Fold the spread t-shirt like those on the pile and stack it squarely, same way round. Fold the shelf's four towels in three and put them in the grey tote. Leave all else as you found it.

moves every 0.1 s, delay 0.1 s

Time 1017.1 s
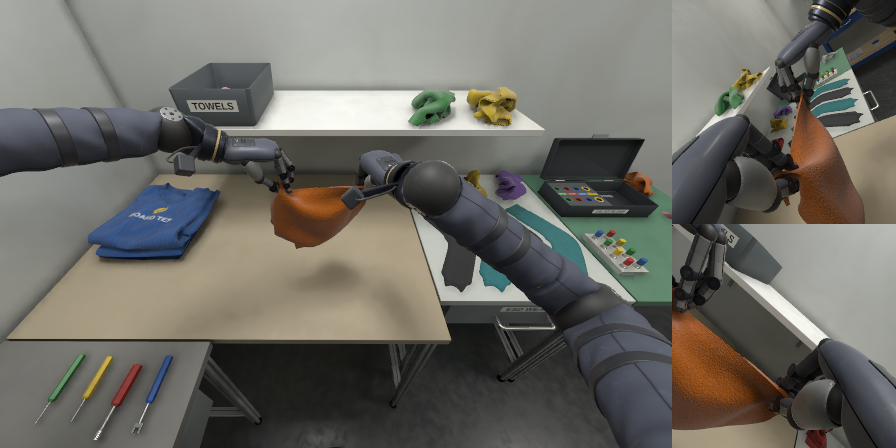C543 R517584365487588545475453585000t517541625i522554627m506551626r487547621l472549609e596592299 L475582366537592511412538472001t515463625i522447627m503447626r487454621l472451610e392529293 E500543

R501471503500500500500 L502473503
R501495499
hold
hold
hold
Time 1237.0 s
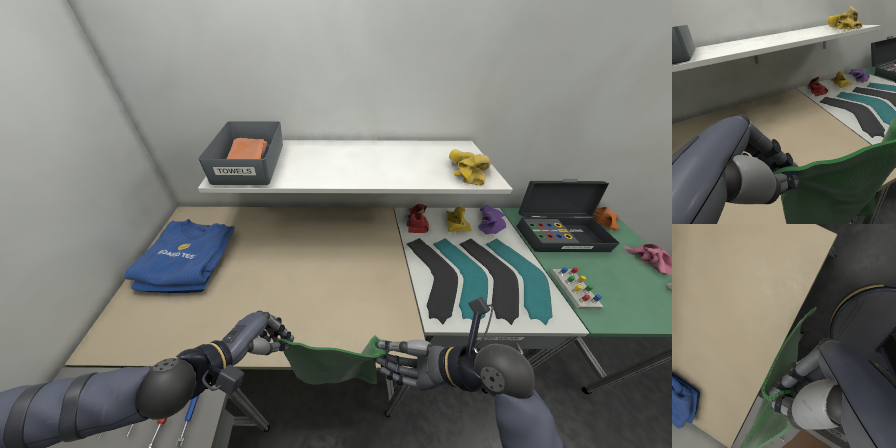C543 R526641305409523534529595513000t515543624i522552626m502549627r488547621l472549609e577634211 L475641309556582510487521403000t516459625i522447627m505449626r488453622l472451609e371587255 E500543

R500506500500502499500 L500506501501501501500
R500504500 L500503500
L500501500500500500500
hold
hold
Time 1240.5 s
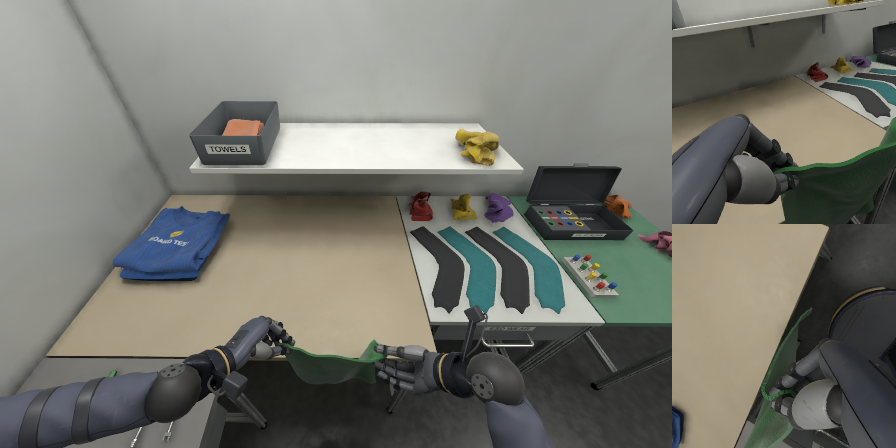C543 R526646305410525537531594511000t515543624i522552626m502549627r488547621l472549609e576633209 L475646309555583510487521403000t516459625i522447627m505449626r488453622l472451609e372589255 E500543

R500519500e500521500 L500520500e500520500
R501519500e500520500 L500520500e500520500
R501520500e500520500 L500520499e500520500
R500520500e500520500 L500520499e500520500
R500519500e500520500 L500518500e500519500
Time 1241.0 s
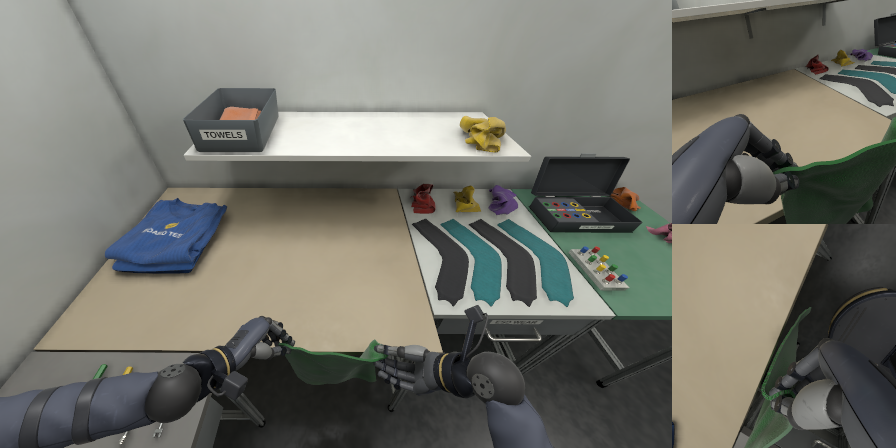C543 R526646305410525537531594511000t515543624i522552626m502549627r488547621l472549609e576634209 L475646309555583511487521403000t516459625i522447627m505449626r488453622l472451609e372591255 E500543

R500519500e500520500 L500518500e500519500
R500519500e500520500 L500519500e500520500
R500519499e500520500 L500520500e500520500
R500518500e500521501 L500518500e500519501
R500514500e501521503 L500514500e499517501
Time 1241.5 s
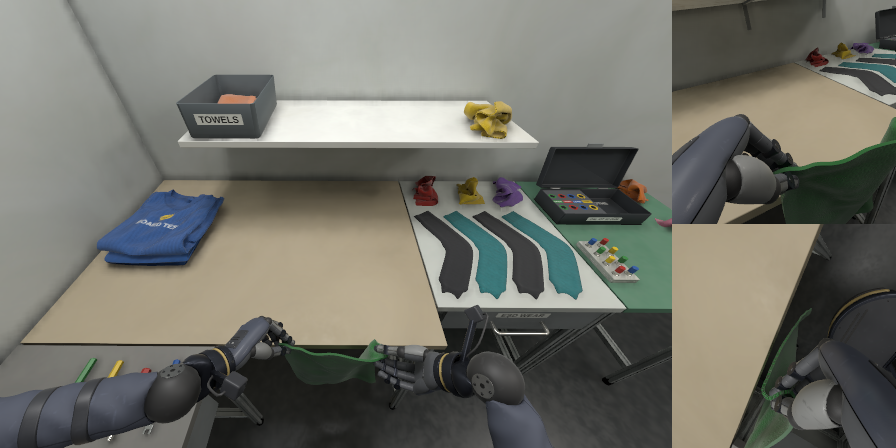C543 R526646305410525537531594511000t515543624i522552626m502549627r488547621l472549609e576634209 L475646309555583511487521403000t516459625i522447627m505449626r488453622l472451609e371590255 E500543

R500508500e501514502 L500509500e499511501
Le500504500
hold
hold
hold
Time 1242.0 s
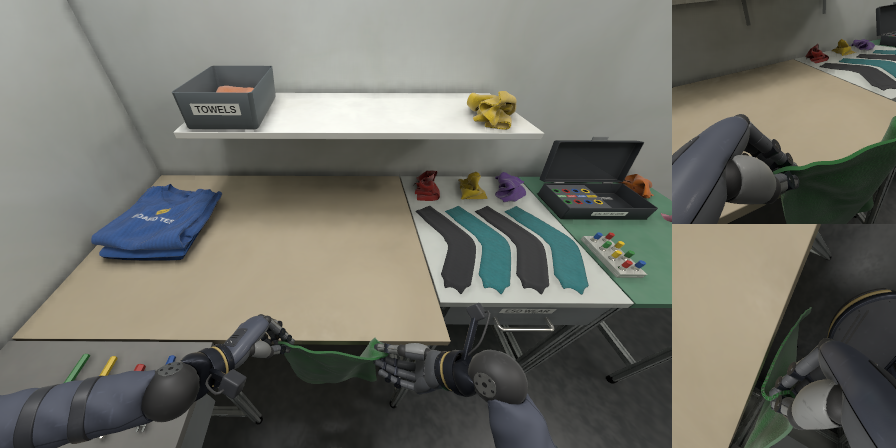C543 R526644305410525537531594511000t515543624i522552626m502549627r488547621l472549609e576633209 L475644309555583510487521403000t516459625i522447627m505449626r488453622l472451609e371588255 E500543

R500501500
hold
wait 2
R500500504 L500500504
R500500509500501499500 L500499509
R500499515500501498500 L500499517
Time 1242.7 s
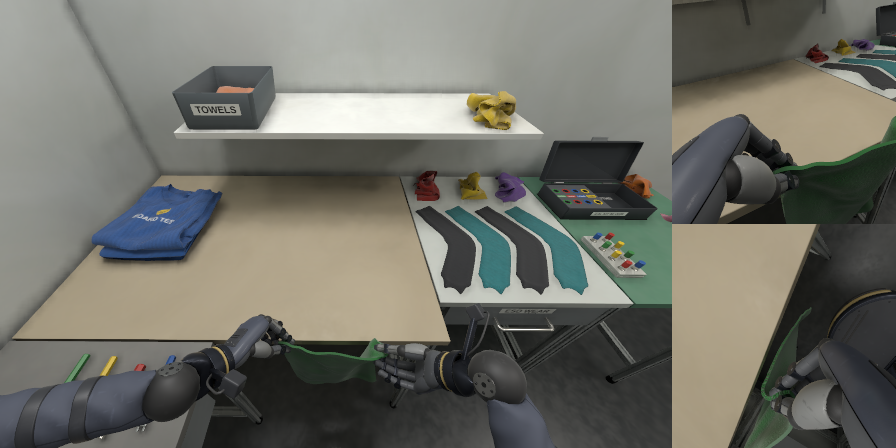C543 R526644306410525537531594511000t515543624i522552626m502549627r488547621l472549609e576634210 L475644309555583510487521403000t516459625i522447627m505449626r488453622l472451609e371589256 E500543

R500499521500501497500 L499500523
R501499525500501496500 L499499527
R500498528500501496500 L499499530
R500498529500502496500 L500499531
R500499529500502496500 L499499532
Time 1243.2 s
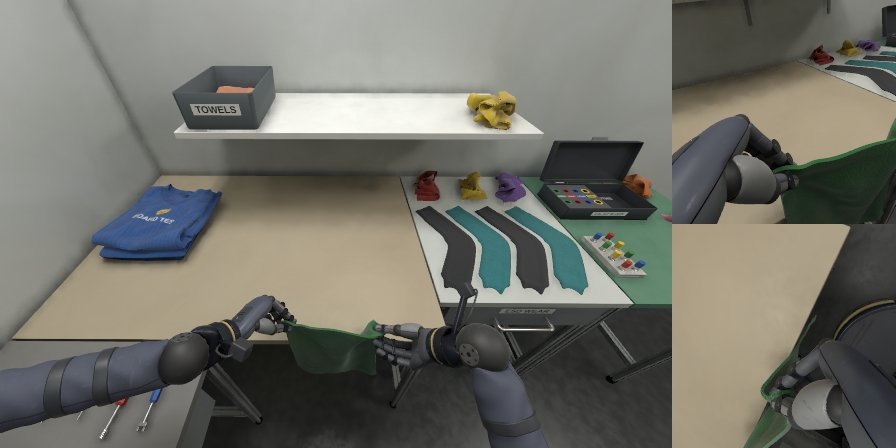C543 R526644318413530539536593511000t515543624i522552626m502549627r488547621l472549609e574637223 L475644321556583510486521403000t516459625i522447627m505449626r488453622l472451609e373589262 E500543

R500499529500501495500 L500499532499500501500
R500499530499500495500e508499537 L500500532498501502500e508492525
R501499530499500495500e516495539 L501500531497502502500e508488527
R502500530499500494500e510495537 L501500532496502503500e510486528
R501499530499499494500 L501500532496502503500e511485528
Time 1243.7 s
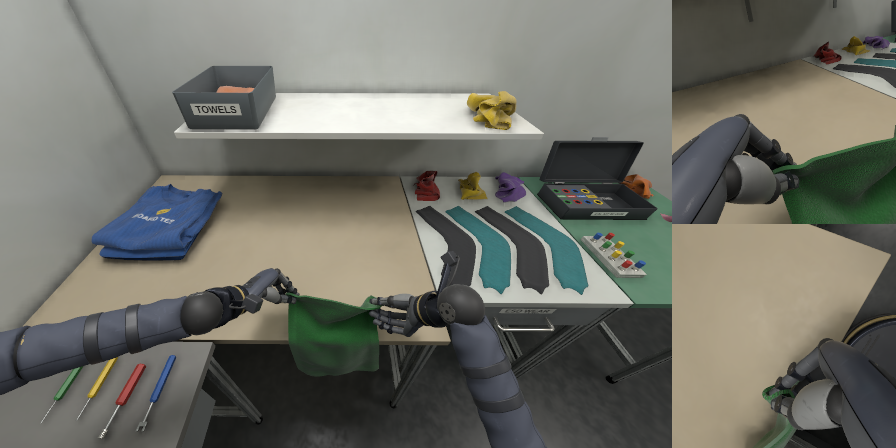C543 R526643334416538539544589509000t515543624i522552626m502549627r488547621l472549609e577637242 L475644339554584507485518403000t516459625i522447627m505449626r488453622l472451609e378586274 E500543

R499499530499499495500 L500500532496503503500
R499499530500500495500 L500501532496503503500
R500499530500500494500 L500500532497502503500
R501499530500499495500 L500500531498502502500
R501499530500499496500 L500500531499501501500
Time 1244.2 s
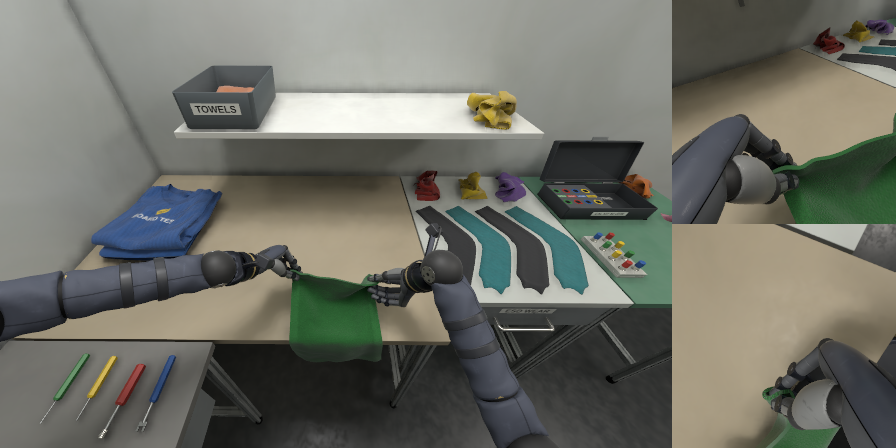C543 R527644348420546538552585509000t515543624i522552626m502549627r488547621l472549609e575633260 L476644354550587499479510403000t516459625i522447627m505449626r488453622l472451609e385576289 E500543

R500500530501499497500 L500501531
R500500530501499497500 L501501530e522481524
R500500527501499497500e504487524 L501501528e523479523
R500500524501500497500e510485521 L500500525e524479520
R502500518e506488515 L500501518e521481517
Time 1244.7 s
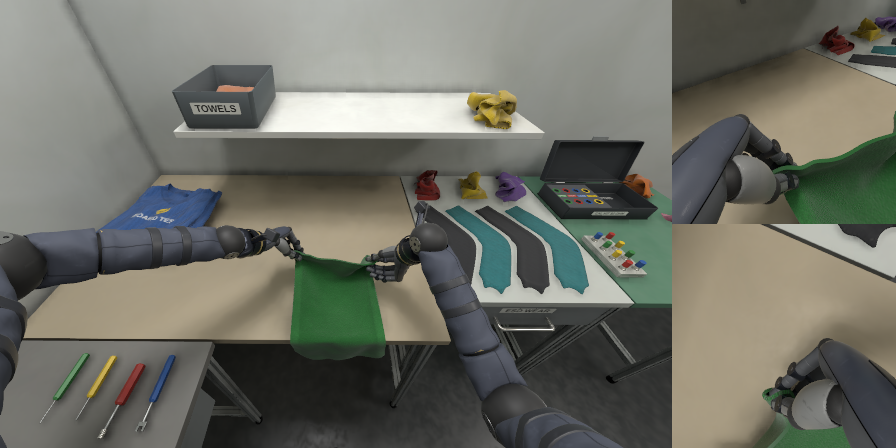C543 R527643365422551536558581511000t515543624i522552626m502549627r488547621l472549609e574627274 L476644371549587497478509403000t516459625i522447627m505449626r488453622l472451609e397566302 E500543

R501500511500500499500 L500500512e518485513
R500500504 L499499506e510491507
Le503498501
L499500500
R500500500
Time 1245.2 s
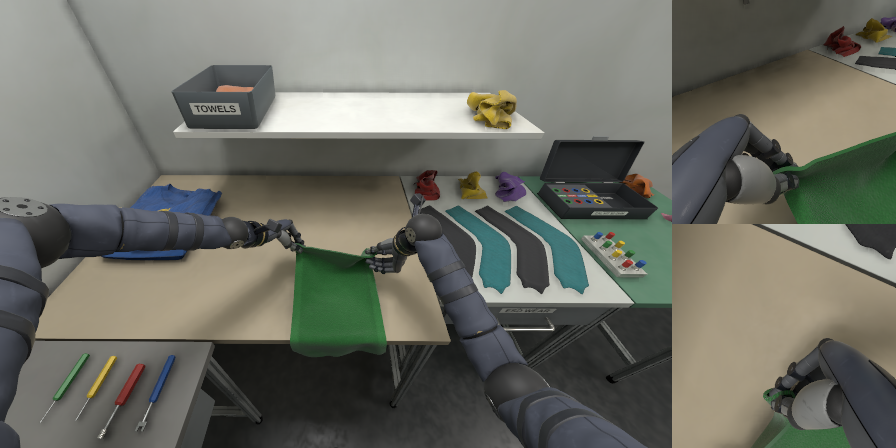C543 R527644372423553536560579511000t515543624i522552626m502549627r488547621l472549609e575624279 L476644378549587497478509403000t516459625i522447627m505449626r488453622l472451609e404559307 E500543

hold
hold
hold
hold
hold
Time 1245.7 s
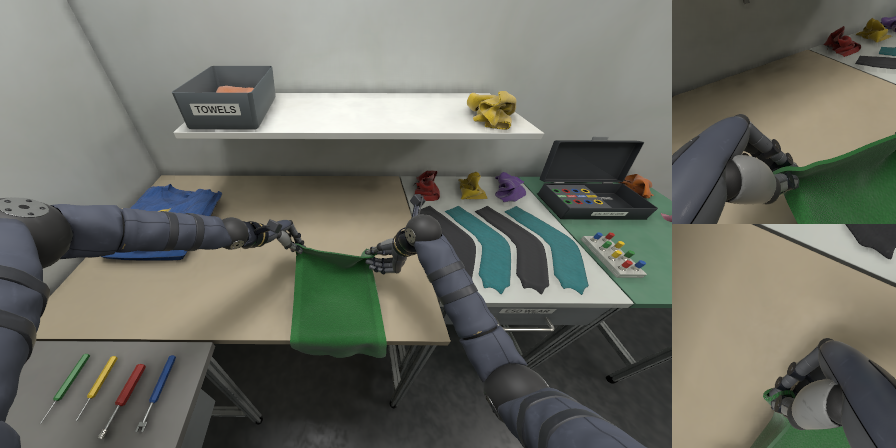C543 R527644372423553536560579511000t515543624i522552626m502549627r488547621l472549609e575624279 L476645378549587497478509403000t516459625i522447627m505449626r488453622l472451609e404559307 E500543

hold
hold
hold
hold
hold
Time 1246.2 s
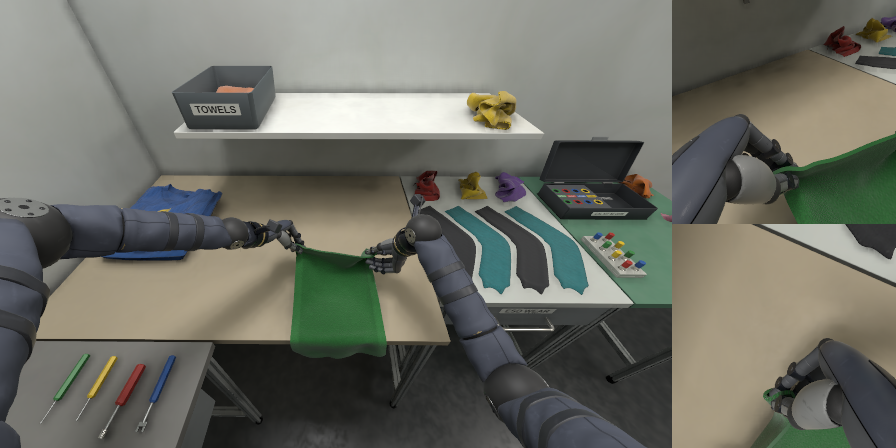C543 R527644372423553537560579511000t515543624i522552626m502549627r488547621l472549609e575624279 L476645378549587497478509403000t516459625i522447627m505449626r488453622l472451609e404559307 E500543

hold
hold
hold
hold
hold
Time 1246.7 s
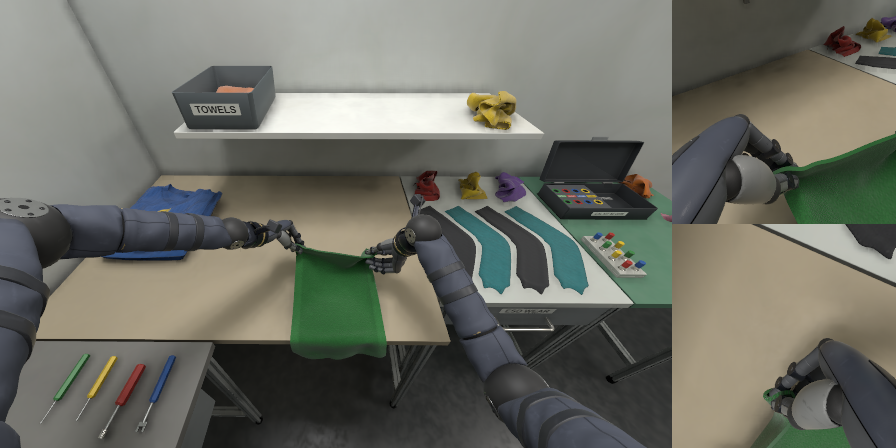C543 R527644372423553537560579511000t515543624i522552626m502549627r488547621l472549609e575624279 L476645378549587497478509403000t516459625i522447627m505449626r488453622l472451609e404559307 E500543

hold
hold
hold
hold
hold
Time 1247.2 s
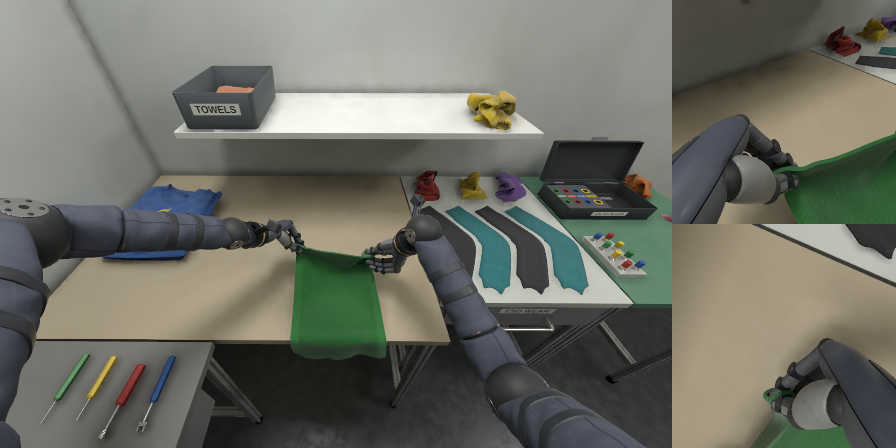C543 R527644372423553537560579511000t515543624i522552626m502549627r488547621l472549609e575624279 L476645378549587497478509403000t516459625i522447627m505449626r488453622l472451609e404559307 E500543

hold
hold
hold
hold
hold
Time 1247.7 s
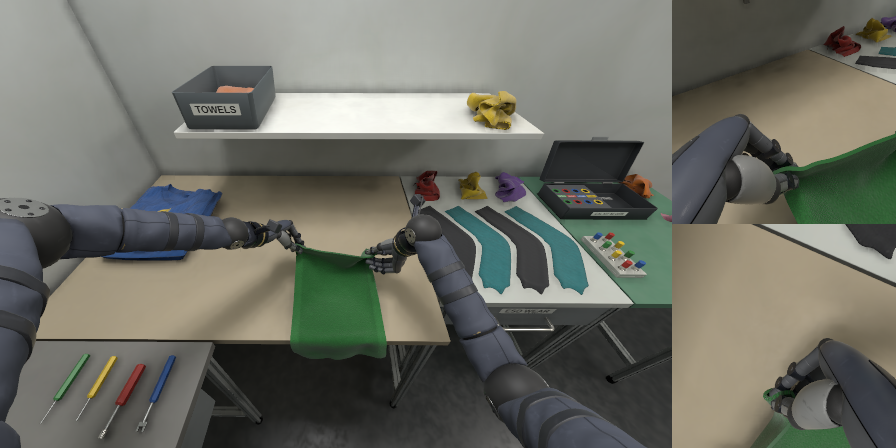C543 R527644372423553537560579511000t515543624i522552626m502549627r488547621l472549609e575624279 L476645378549587497478509403000t516459625i522447627m505449626r488453622l472451609e404559307 E500543

hold
hold
hold
hold
hold
R501500503e501500500 L502501502e510491506
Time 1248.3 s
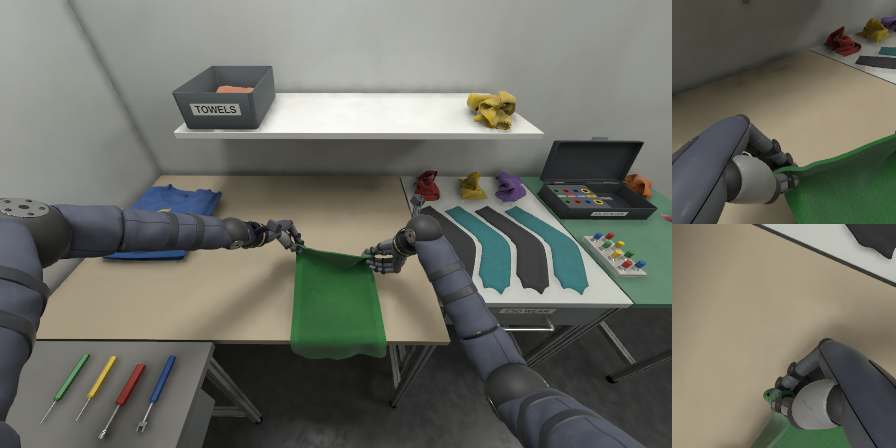C543 R527644372423553537560579511000t515543624i522552626m502549627r488547621l472549609e575624279 L476645378549587497478509403000t516459625i522447627m505449626r488453622l472451609e404559307 E500543

R501501507e499499502 L502501506e523480512
R503502513e498495509 L502500513e534477516
R504502518 L503501518e533487514
R504502520 L504501519e524498509
R503502519 L503502518e518506507
